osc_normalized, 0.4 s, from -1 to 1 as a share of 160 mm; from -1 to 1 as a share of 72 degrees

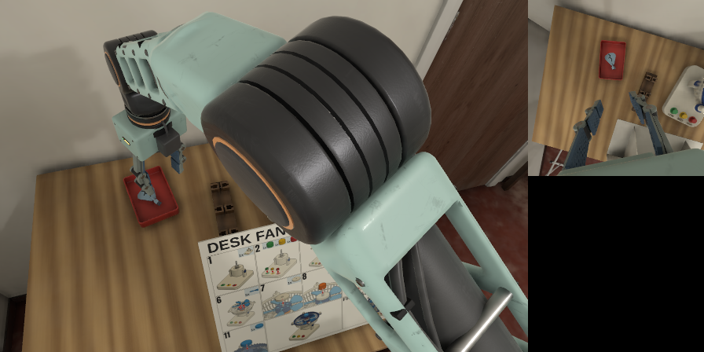R 565 321 227, 10 7 -99, 58 -82 0, 60. Base. Camera 124 242 807, 56 -16 -81, -21 -98 4

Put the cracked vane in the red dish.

done
